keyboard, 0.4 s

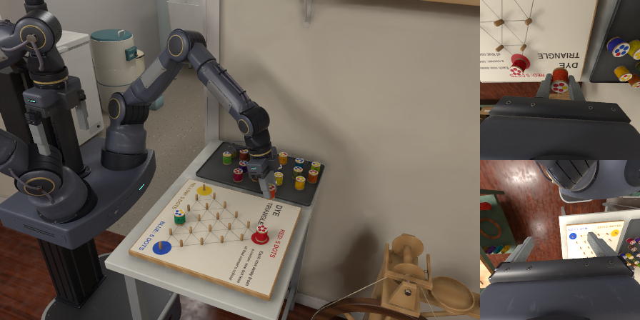R -368 420 716, 0 100 0, 35 0 94, 110. L 113 682 882, 27 95 -13, 46 -1 89, 32. Base. Camera 791, 2 55 84, 100 -4 0

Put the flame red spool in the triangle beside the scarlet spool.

L> a45 f5 s50 x8
